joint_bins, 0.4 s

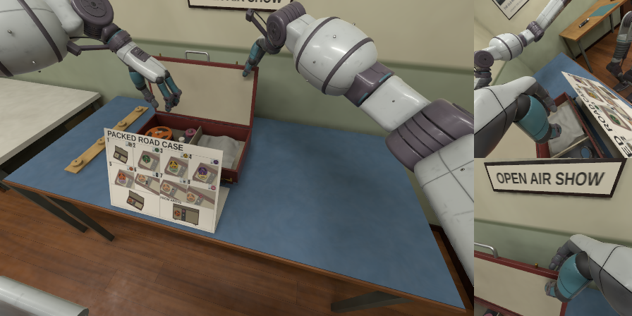R joints 100 11 -67 67 56 -61 64, 937 171 347, 1 49 -87, 100 -1 1, 29, tips 22 34 153, 30 83 154, 6 83 154. L joints 127 73 -102 98 127 -73 -71, 637 386 337, 8 1 -100, 1 100 1, 29, tips 22 -33 153, 30 -83 155, 6 -83 154. Torso joints 495. Base. Head 15 48. Camera 183 20 660, 65 17 -74, 25 -97 0

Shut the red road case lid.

125 146 124 182 117 108 166 62 128 128 128 128 127 128 128 128 128 128 128 128 129 128 128 128 62 128 128 128 128 128 128 128 128 128 129 128 128 128 128 128
